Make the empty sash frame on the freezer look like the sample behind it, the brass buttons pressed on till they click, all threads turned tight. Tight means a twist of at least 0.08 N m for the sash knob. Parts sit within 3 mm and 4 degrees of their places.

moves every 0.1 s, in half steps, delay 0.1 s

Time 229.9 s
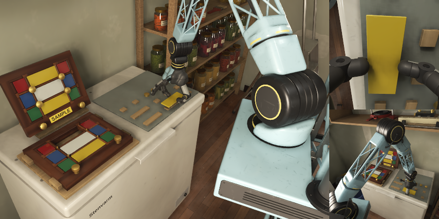C536 R518690539495600505421493560039t500467659i530600674m500530660r470601673e544517492

R490474493i500496502r500496502
R469460478500490500500
R440454460500474500500
R416460445500452500500i500498501r500499500
R406468438500430500500
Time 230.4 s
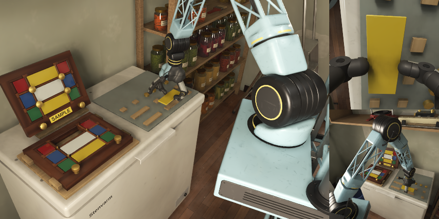C536 R507682532494600504412493546039t500467659i530596676m500530660r470596676e542511484

R408478437497416500500
R407484440497412500500
R407490440498412501500
R406492438500412500500
R409492439500412500500
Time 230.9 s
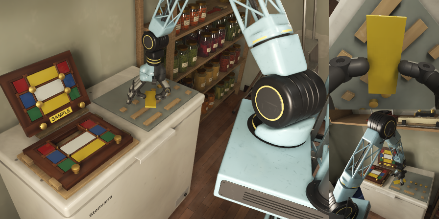C536 R483678516494600499404494473039t500467659i530595676m500530660r470595676e538511482

R407494440498412501500
R408496441498412501500
R408498441498412501500
R406498438500412500500
R406500438500412500500
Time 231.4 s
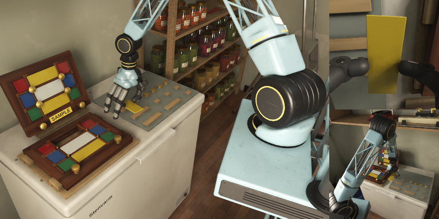C536 R463677502497600495445494417039t500467659i530595676m500530660r470595676e530517484

R409502439501412502500
R409504439500412503500
R407504440500414503500
R407504440500414500500
R406508438501412502500
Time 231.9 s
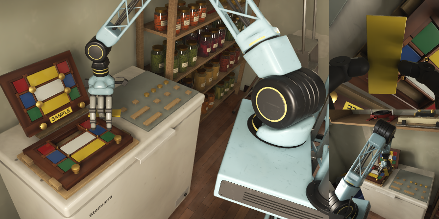C536 R437678485502600495526494404039t500467659i530595676m500530660r470595676e519529487

R406510435501412502500
R406516435500422503500
R405522437501438502500
R419528446501460502500
R443532460501480502500
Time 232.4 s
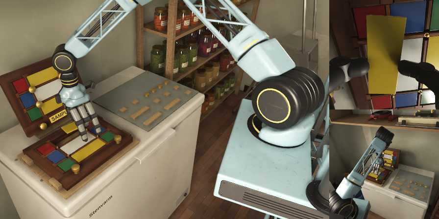C536 R416682471504600497575495434039t500467659i530595676m500530660r470595676e502544484

R470526480
hold
hold
hold
hold
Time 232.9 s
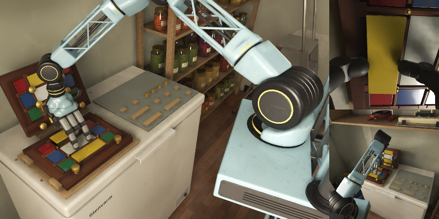C536 R410686467504600497578495438039t500467659i530595676m500530660r470595676e499547482

R500500500i500508496m500483493r500507497
Ri500510495r500510495
Ri500510495r500510495
Ri500509494r500509495
Ri500509494r500509494
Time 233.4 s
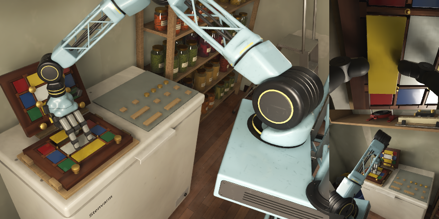C536 R410686467504600497578495438039t500467659i530605671m500530660r470605671e499547482

Ri500509494r500509494
Ri500509494r500509494
Ri500509493r500509494
hold
hold
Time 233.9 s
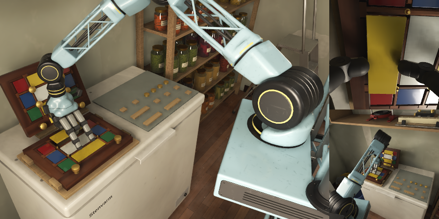C536 R410686467504600497578495438039t500467659i530619662m500530660r470619662e499547482

R500506500499498498500
R500514497
R500518497
R499512498
R500508500
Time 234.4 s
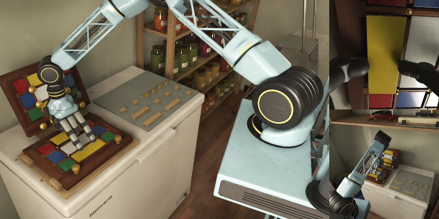C536 R410689467505600497579494439039t500467659i530621660m500530660r470621661e497550483

R500506500
R500504500
R500502500
hold
hold
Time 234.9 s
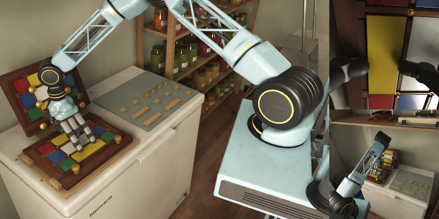C536 R410690467504600497579495439039t500468658i530621660m500530661r470621661e497550483

Rt500508497i500503497m500487495r500502498
R500500500t500503499i500501499m500495499r500501499
R500498500t500499500i500500501m500501500r500499500
R501494502r500501500
R506480508t500498500
R516468518500502500500t500496500i500500499m500504500r500504496
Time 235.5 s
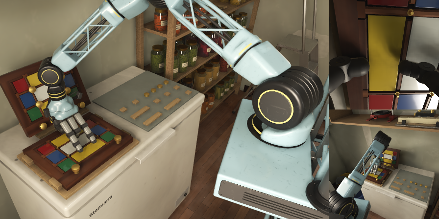C536 R410689467505600497579494439040t500467658i530622660m500531661r470619662e498549483

R535462544500510500500i500502498r500505496
R556466568499522498500m500503499
R571470592499540498500r500503498
R581478597500556500500i500501499
R583482600500570500500
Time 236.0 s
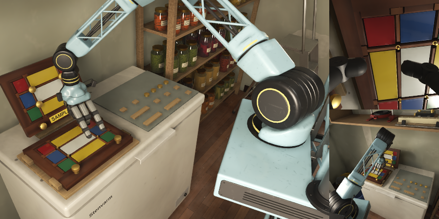C536 R426680487503600496556495417047t500464658i530624657m500534660r470623658e511539489

R583488600500576500500
R583490603499578498500r500502498
R583492603499578498500
R584494602500578500500e558476521
R584496602500578500500
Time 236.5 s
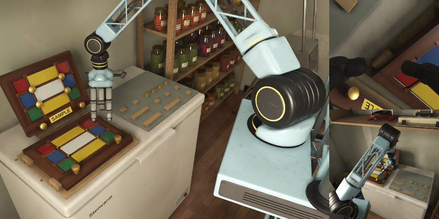C536 R445678510500600494497494400047t500464658i530624657m500534660r470623659e527530493

R584498602500578500500r500503497
R581498602500580500500
R583500600500578497500
R583500600502578499500
R583502600502578499500
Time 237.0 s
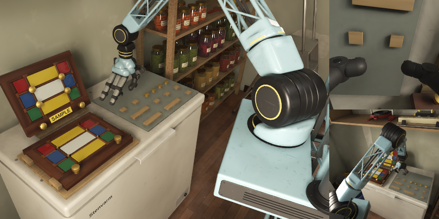C536 R468678538496600496428494430047t500464658i530624657m500534660r470622659e538526497

R583502600500578500500
R581504602500578500500
R583508600500578500500
R583508600502578499500
R583510600502578499500
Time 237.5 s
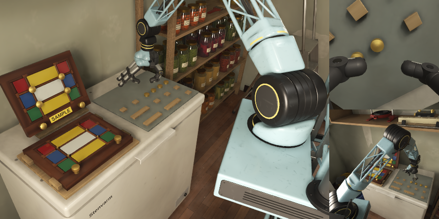C536 R487679561494600499401494486047t500464658i530624657m500534660r470622659e544528501

R581512602502574499500
R580518600502566499500
R575524594502548499500
R566528581500532500500
R549532558500516500500
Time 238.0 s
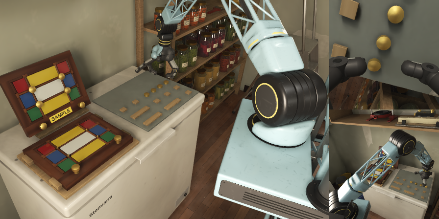C536 R506684585495600502407495536047t500464658i530624657m500534660r470622659e548537509

R532532536
R512520516
hold
hold
hold
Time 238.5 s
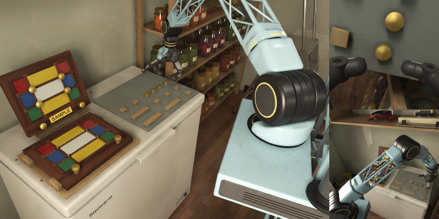C536 R510689590495600502408494538047t500464658i530624657m500534660r470622659e550541512

R500500500
R500504500t500502500m500497500r500502498
R499512498t500506500m500495500
R496518498t500509500m500495500
R497522500502502499500t500507500m500495500r500503497
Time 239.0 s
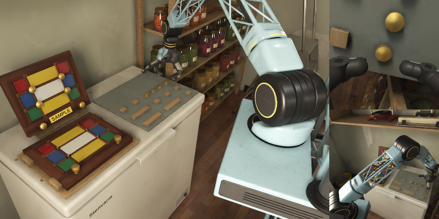C536 R509691590495600502408494538037t500470658i530624657m500530660r470621660e550543512

R500522500t500505500m500495500
R500522497t500499500m500499500
R499520498t500502499i500497503m500494498r500502498
R500516500t500501500i500501500m500498500r500504496
R500512500t500501499i500500501m500497499r500504497
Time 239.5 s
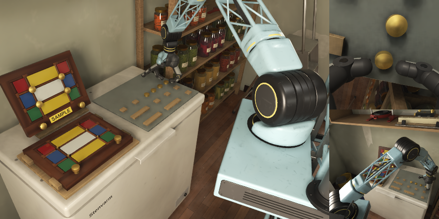C536 R509696590495600503408495538029t500472658i530624658m500524659r470620661e548546513

R500506500t500505498i500496503m500492497r500501499
Rt500500499i500500499m500499500r500504496
Rt500500501i500502498m500502502
Rt500499501
Rt500501501m500499501
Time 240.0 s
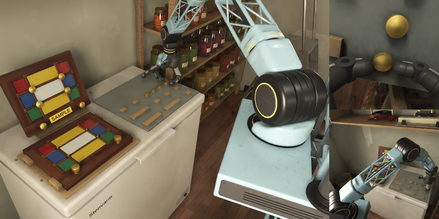C536 R509697590495600503408495538027t500474658i530624657m500523660r470624657e548546514

Rt500504500m500495500
Rt500506500
R500500500500500503500m500495500
Rt500500499m500498499
R502500499t500501498i500497503m500494497r500497503
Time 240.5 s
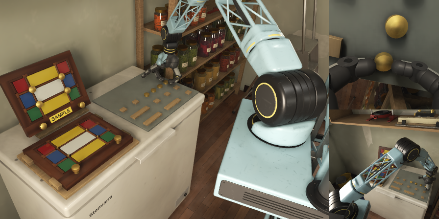C536 R509696590494600503408494538020t500477658i530625657m500520661r470625657e549546514

Ri500494505r500494505
R500496500501500502500t500503499i500493506r500493506
R500492500i500492506r500492506
R500488500i500492506r500492506
R499482498
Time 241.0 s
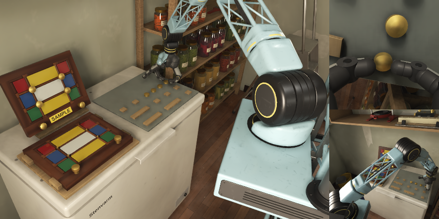C536 R509695590493600503408493538020t500476658i530615665m500519660r470615665e550545514

R496472491
R489460478
R472452449i500498501r500498501
R454452419500502500500
R439460396500506500500
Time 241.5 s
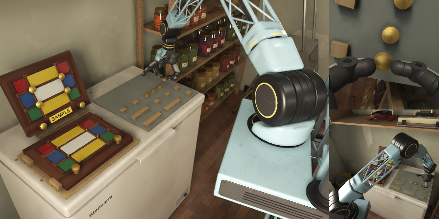C536 R504686581493600504408492539020t500476658i530610668m500519660r470611668e548535507

R435470384500508500500
R433478380500508500500
R431482379498508501500
R430486377497508500500
R431488379497508500500
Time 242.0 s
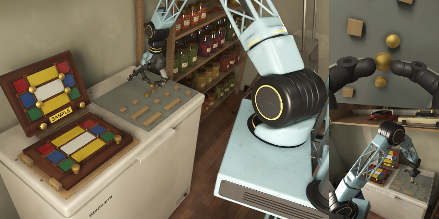C536 R487680551492600504411491545020t500476658i530610668m500519660r470610668e535521491

R431492379500508500500
R433492378500508500500
R433494378498508501500
R431496379498508501500
R431498379498508501500
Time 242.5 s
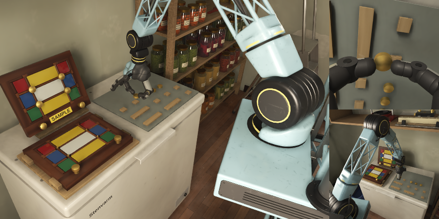C536 R470679521492600505415491552020t500476658i530610668m500519660r470610668e521513473

R430498377499508498500
R431498379500508500500
R431502379500508500500
R434506379500508500500
R433508380500508500500
